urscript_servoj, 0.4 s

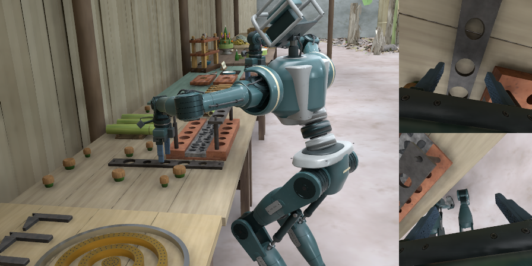R joints 120 56 -96 120 -66 98 -115, 358 -213 969, 0 0 -100, 0 -100 0, 110. L joints 123 87 -133 115 -93 80 59, 356 416 783, 1 0 -100, 51 -86 0, 79. Torso joints 260. Base. Camera -807 1448 1350, 65 -70 -30, -74 -67 -5
servoj([2.0919, 0.9730, -1.6741, 2.0963, -1.1521, 1.7072, -2.0042]) # right
rq_move(0) # right
servoj([2.1511, 1.5102, -2.3215, 2.0114, -1.6172, 1.3976, 1.0292]) # left
rq_move(71) # left
set_torso([0.260])
set_base([0.000, 0.000, 0.0000])

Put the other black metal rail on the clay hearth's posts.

servoj([2.0835, 1.4936, -2.3501, 2.0005, -1.6525, 1.3082, 1.0395]) # left
